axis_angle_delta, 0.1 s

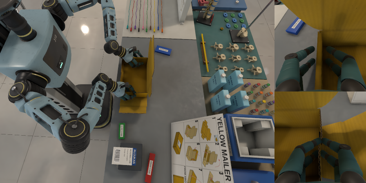R 469 -127 36, 69 -2 -72, -4 -100 -1, 0, tips 19 -3 129, 19 10 130, -19 5 129, -19 -9 129. L 517 111 38, 74 3 -67, -2 -100 -7, 28, tips 19 22 131, 19 -22 131, -19 -21 131, -19 22 131. Base. Camera 505 -448 825, -1 40 -92, 100 0 -1

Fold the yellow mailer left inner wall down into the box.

right position: 0.2 -0.1 -0.2; rotation: -0.54 -0.84 0.11 1.0; thumb: 0.0 0.0 0.0; index: 0.0 -0.1 -0.1; middle: 0.0 -0.1 0.0; ring: 0.0 0.1 0.0
left position: 0.1 0.0 0.5; rotation: -0.91 -0.41 0.07 4.6; gripper: 1.9; thumb: 0.0 -0.4 0.0; index: 0.0 0.5 0.0; middle: 0.0 0.4 0.0; ring: 0.0 -0.4 0.0
base: 0.0 0.0 0.0
